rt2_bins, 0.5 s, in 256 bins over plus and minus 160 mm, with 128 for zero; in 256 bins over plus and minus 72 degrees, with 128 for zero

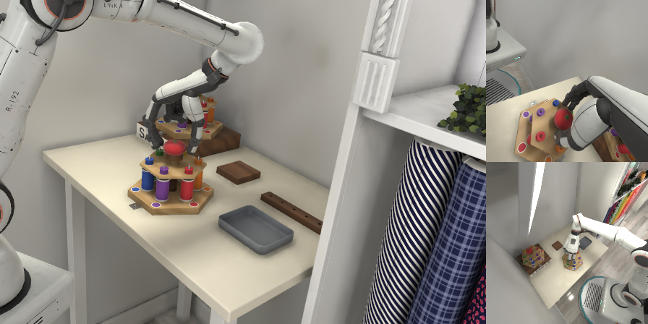R 529 -116 142, 1 0 -100, -8 100 -1, 65, tips 21 23 177, 34 109 178, 9 110 178, -14 58 93, -30 56 84. Camera -412 -619 587, 86 30 -41, 37 -92 12

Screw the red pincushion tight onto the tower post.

0 128 128 128 128 128 128 160 128 131 128 128 120 128 128 119 128 128 128 128 128 128 128
